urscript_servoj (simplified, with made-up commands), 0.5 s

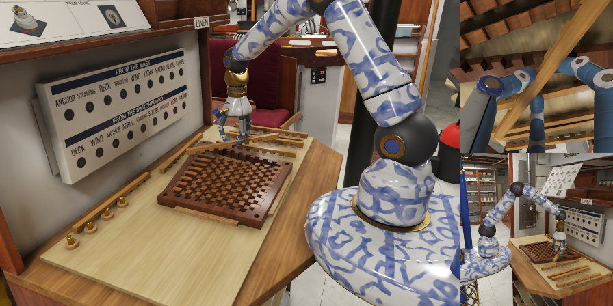R joints 27 31 4 96 -4 53 27, 502 -203 81, 0 -2 -100, 67 -74 1, 35, tips 0 -8 147, 29 18 148, -29 18 147. Torso joints 549. Base. Camera 143 676 487, 37 -83 -43, -92 -39 -2
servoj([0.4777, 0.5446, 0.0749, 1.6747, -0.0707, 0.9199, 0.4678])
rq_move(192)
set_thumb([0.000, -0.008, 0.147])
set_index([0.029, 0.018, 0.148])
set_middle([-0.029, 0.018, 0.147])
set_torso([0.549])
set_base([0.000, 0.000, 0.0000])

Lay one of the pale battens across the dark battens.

servoj([0.3690, 0.5654, 0.2458, 1.6706, -0.1878, 0.9134, 0.0901])
rq_move(219)
set_thumb([0.000, 0.002, 0.142])
set_index([0.026, 0.010, 0.146])
set_middle([-0.026, 0.011, 0.146])
set_base([0.000, 0.000, -0.0001])
